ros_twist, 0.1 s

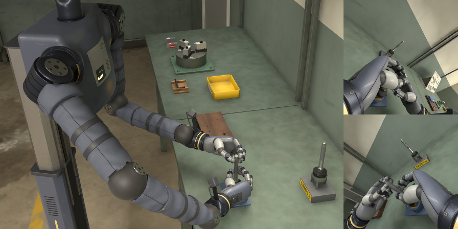R 539 -20 100, -22 97 -8, 98 22 0, 10, tips 15 34 125, 24 59 126, 7 60 126, -10 40 66, -21 39 60. L 536 -10 146, 50 -86 -4, -87 -50 0, 10, tips 15 -33 125, 24 -58 126, 6 -58 126, -10 -40 66, -21 -39 60. Base. Camera 634 -1154 1023, -21 82 -53, 97 22 -5

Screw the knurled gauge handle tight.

right_twist: {linear: {x: 0.000, y: 0.000, z: 0.000}, angular: {x: 0.00, y: 0.00, z: 0.00}}
right_gripper: {position: 0.000}
right_thumb: {thumb_x: 0.015, thumb_y: 0.139, thumb_z: -0.054}
right_index: {index_x: -0.013, index_y: -0.041, index_z: -0.022}
right_middle: {middle_x: -0.001, middle_y: -0.071, middle_z: -0.034}
right_ring: {ring_x: 0.000, ring_y: 0.000, ring_z: -0.022}
right_little: {little_x: -0.002, little_y: 0.000, little_z: -0.020}
left_twist: {linear: {x: 0.000, y: 0.000, z: 0.000}, angular: {x: 0.00, y: 0.00, z: 0.00}}
left_gripper: {position: 0.000}
left_thumb: {thumb_x: 0.015, thumb_y: -0.133, thumb_z: -0.069}
left_index: {index_x: -0.011, index_y: 0.066, index_z: -0.031}
left_middle: {middle_x: -0.004, middle_y: 0.063, middle_z: -0.034}
left_ring: {ring_x: 0.000, ring_y: 0.001, ring_z: -0.023}
left_little: {little_x: 0.004, little_y: 0.000, little_z: -0.015}
cmd_vel: {linear: {x: 0.000, y: 0.000}, angular: {z: 0.00}}
